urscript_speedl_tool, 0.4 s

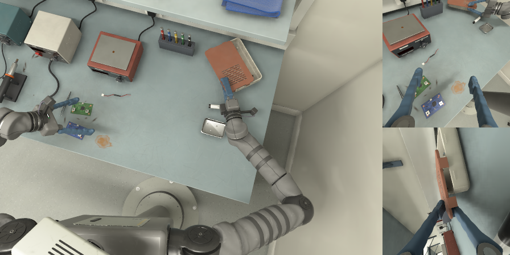R 139 1051 435, -14 25 96, 4 97 -24, 5. L -411 949 254, 54 79 30, 49 0 -87, 124. Camera 1104, 0 98 22, 100 0 0

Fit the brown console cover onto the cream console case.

speedl(in_tool([-0.001, 0.002, 0.001, -0.02, 0.00, 0.00]), a=5) # right
rq_move(255) # right
speedl(in_tool([0.000, 0.000, 0.000, 0.00, 0.00, 0.00]), a=5) # left
rq_move(0) # left
